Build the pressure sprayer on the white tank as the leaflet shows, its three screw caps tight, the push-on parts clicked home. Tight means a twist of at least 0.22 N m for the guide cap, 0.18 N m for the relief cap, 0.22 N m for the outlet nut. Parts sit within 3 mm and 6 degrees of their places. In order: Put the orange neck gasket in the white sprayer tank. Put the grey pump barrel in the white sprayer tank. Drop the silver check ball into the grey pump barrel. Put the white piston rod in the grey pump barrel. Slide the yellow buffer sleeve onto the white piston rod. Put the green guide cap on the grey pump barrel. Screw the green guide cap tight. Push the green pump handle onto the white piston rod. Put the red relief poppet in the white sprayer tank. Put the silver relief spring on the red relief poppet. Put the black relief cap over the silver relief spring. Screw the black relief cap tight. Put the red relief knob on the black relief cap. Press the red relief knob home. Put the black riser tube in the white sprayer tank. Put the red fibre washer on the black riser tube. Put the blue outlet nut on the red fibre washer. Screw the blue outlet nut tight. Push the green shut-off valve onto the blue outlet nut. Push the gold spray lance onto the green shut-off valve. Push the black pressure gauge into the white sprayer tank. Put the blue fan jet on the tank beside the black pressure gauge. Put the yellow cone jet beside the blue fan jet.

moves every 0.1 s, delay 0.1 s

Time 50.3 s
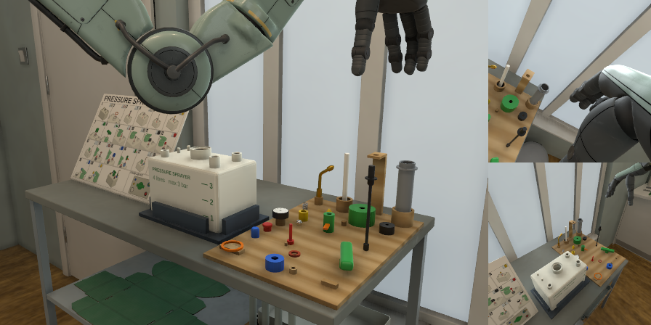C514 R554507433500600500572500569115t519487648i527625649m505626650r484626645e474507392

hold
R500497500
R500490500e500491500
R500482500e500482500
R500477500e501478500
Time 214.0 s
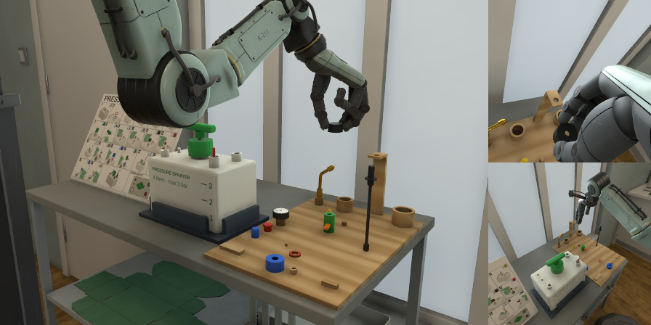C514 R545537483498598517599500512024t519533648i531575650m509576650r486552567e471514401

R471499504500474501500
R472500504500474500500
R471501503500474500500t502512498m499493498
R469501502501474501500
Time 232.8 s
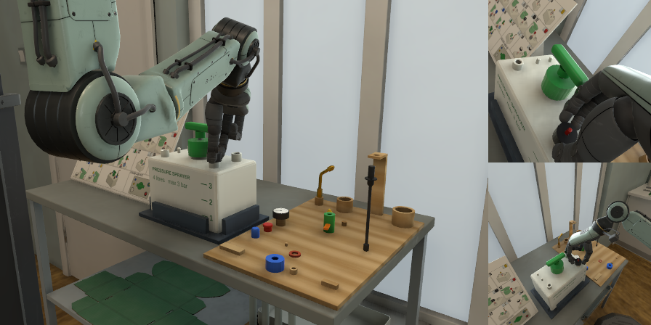C514 R482553479483599501509501600029t520530649i530578650m508578650r487548579e453519375

R500500500500502500500i500493500m500494500
R500500500500503500500t500505499i500497499m500498499
R500500499500505500500t501511498i499496498m500497498r500500498
R500500498500512500500t501517496i499494497m500495497r500500496
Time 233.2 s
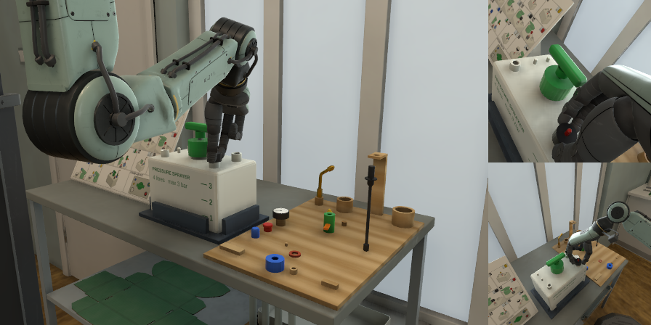C514 R482553479483599502512501599026t519530649i531574651m508575650r487548579e452519375

R500500499500520500500t502517496m499493497
R500500499500526500500t502517496i499491497m499492497r500500496
R500500499500528500500r500500497
R500500499500528500500r500500497
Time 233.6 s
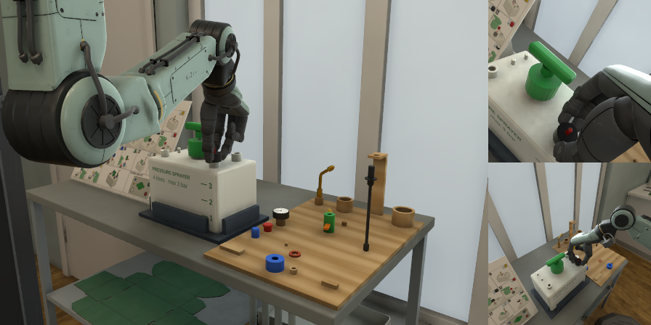C514 R482553479484598507543501590024t519532649i531574650m508575650r487548574e450519370

R500500500500528500500r500501497
R499500499500528499500
R499499499500528499500i498492498r500501497
R499500500500530500500
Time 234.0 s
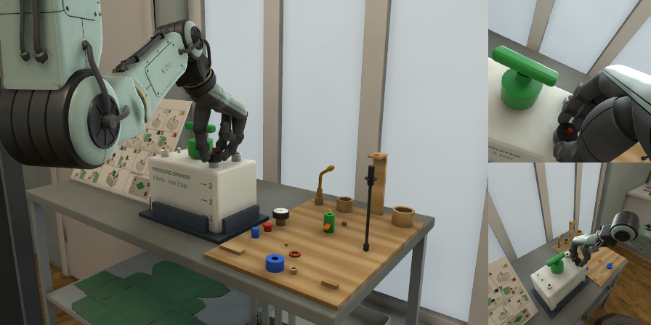C514 R482553478490599513580500560023t519532649i531574650m508575650r487549570e450519367

R499500500500531501500r500501498
R499500500500532500500
R499500500499535500500t503516496r500502499
R499500500499538501500
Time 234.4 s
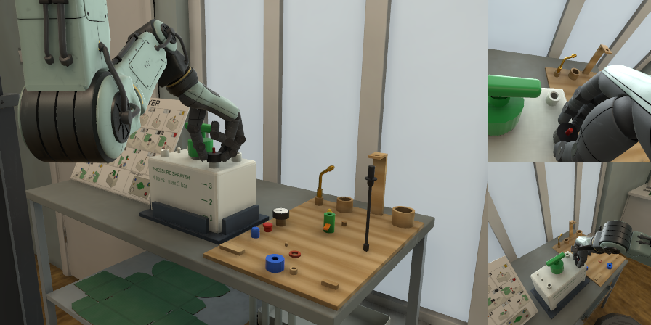C514 R482553478496598517598500521023t519532649i531574650m508575650r487550568e451519373

R499500501499541501500
R499500501499537500500
R499499501499521500500
hold
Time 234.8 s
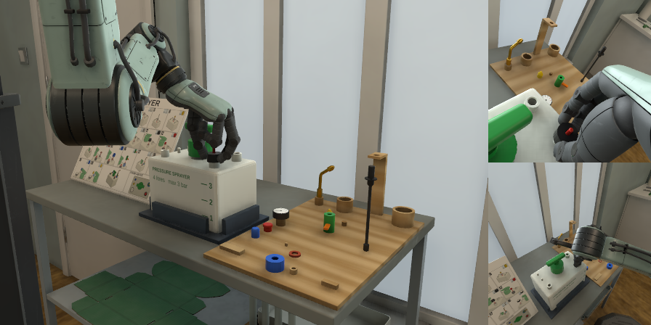C514 R482553478506598517594500466023t519532649i531574650m508575650r487552568e451518390

hold
R500500500t503515496
R500500500500499501500t501507499i499496499m500497499
R500500501500498500500t499500500i500501500m500501500
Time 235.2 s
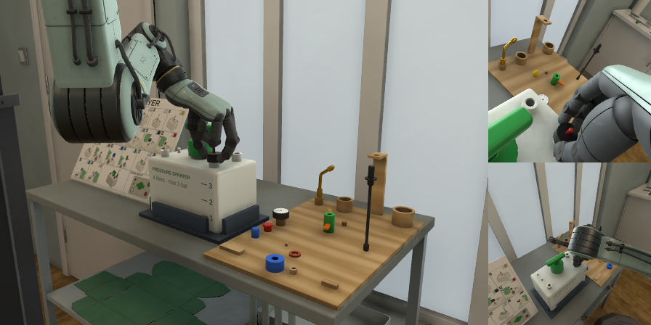C514 R482553478505599516594501465024t519532649i531575650m508575650r487552568e451517392

R500500501500498500500t500499500
R500500500500498500500i500501500
R500500500500496500500t500499500m500501500
R500500500500488500500t500498500i500502500m500502500
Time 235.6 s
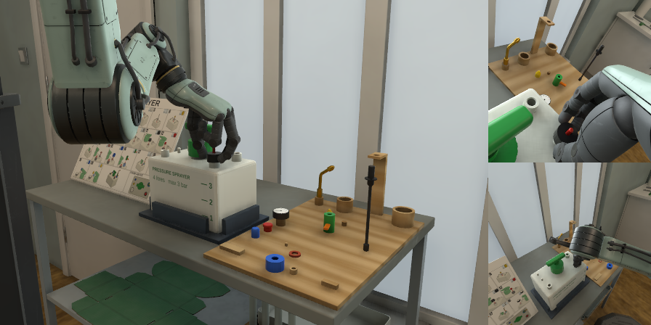C514 R482553478505598517595500468027t519530649i531576651m507577650r487552568e451518391

R501500500500479500500t500495500i500505500m500505500
R501500500500470500500t500497500i500504500
R501500500500463501500t501500500i500503500m500504500r500499502
R501500499500463500500t501503500i500502500m500501500r500498506
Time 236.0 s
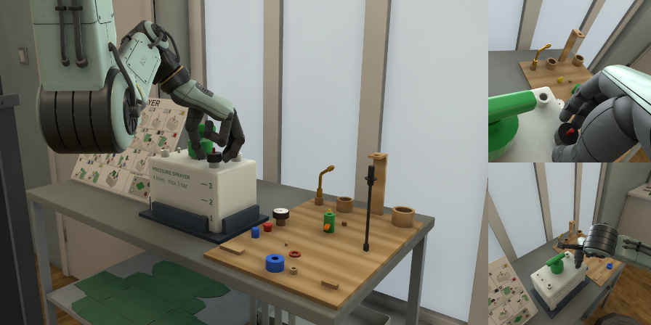C514 R482553479498599516600501505035t519527649i531581651m507582650r487552568e451519382

R501500500501465500500r500499506
R501500501501467500500r500499507
R501500500501469500500m501500500r500499506
R500500500501471500500
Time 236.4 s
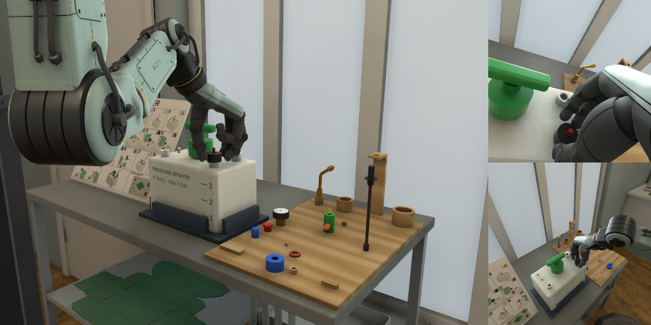C514 R482553479490599513584501554034t519529649i531582651m508582650r487550576e451519370

R500500501501472500500r500499502
R501500500500472500500
R501500500500472501500
R501500501501472501500
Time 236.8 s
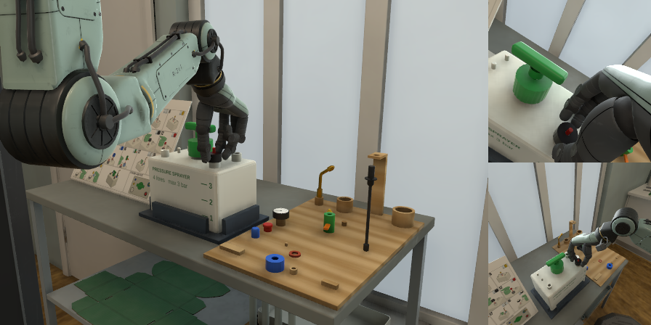C514 R482553479485599507548501588034t519530649i531582651m508582650r487548579e450519368

R500500501500471500500r500500501
R500500501500470500500
R500500501500478500500
R501500500500490500500
